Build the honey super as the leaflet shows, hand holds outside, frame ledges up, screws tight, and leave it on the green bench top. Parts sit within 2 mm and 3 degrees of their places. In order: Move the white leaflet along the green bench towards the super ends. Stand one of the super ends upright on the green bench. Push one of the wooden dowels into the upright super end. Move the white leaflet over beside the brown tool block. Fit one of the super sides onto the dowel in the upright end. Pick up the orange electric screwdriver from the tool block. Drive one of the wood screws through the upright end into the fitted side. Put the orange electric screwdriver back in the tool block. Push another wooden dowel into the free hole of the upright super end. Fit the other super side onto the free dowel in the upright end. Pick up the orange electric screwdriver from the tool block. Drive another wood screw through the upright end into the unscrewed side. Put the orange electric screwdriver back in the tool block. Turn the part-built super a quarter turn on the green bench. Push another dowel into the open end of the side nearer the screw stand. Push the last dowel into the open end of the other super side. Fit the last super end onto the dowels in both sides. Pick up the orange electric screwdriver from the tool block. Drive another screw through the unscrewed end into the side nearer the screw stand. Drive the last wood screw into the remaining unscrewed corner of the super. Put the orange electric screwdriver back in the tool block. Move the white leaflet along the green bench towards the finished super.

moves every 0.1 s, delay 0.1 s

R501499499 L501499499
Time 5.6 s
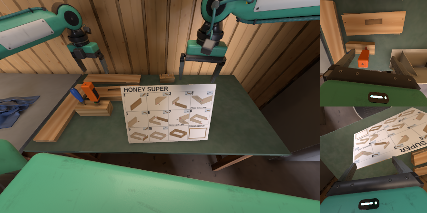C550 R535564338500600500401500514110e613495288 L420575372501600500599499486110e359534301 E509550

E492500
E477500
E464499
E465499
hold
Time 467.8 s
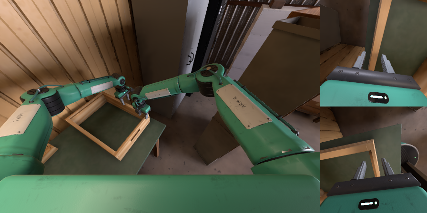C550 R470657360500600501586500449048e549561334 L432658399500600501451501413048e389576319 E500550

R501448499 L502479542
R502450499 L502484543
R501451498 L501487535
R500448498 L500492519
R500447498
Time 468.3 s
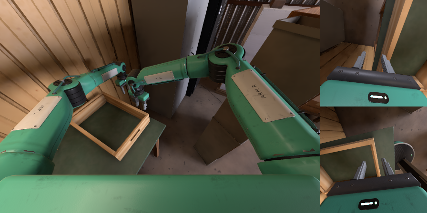C550 R470627360500600500586500449048e554541333 L432649419501600500451500413048e411573329 E500550

R501446498e503472496
R501453498e501476496
R501473499
R502493499499500500500
R502500500
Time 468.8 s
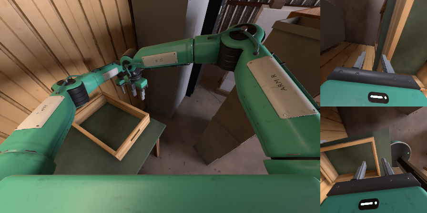C550 R470610360500600500586500449048e556531332 L432649419500600500451500413048e411573329 E500550

hold
hold
hold
R501499497 L501497496
hold
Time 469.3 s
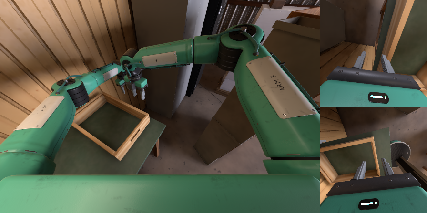C550 R470610360500600500586500449048e556532332 L432649419500600500451500413048e411573329 E500550

hold
hold
B499500501
B496503506
B491507515
R499498497 L499498496500500500500 B485511524
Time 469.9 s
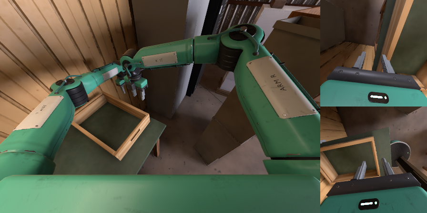C550 R469610359500600499586500449048e554532331 L431649418500600500451500413048e408573327 E500550

B478514533
B472518543
B467522552
B462525558
B457527565
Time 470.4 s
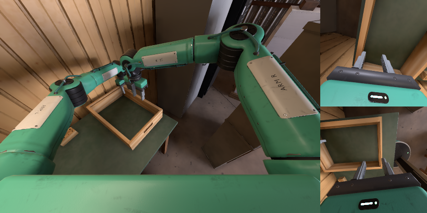C550 R469610359500600500586500449048e556531331 L431649418500600500451500413048e409573328 E500550

B453529571
B450530576
B447532580
B446533582
B445534584
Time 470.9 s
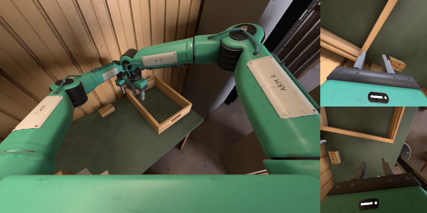C550 R470610359500600499586499449048e551531330 L432649418500600500451500413048e405573323 E500550

B445533584
B446533582
B447532580
B449532578
B453529573
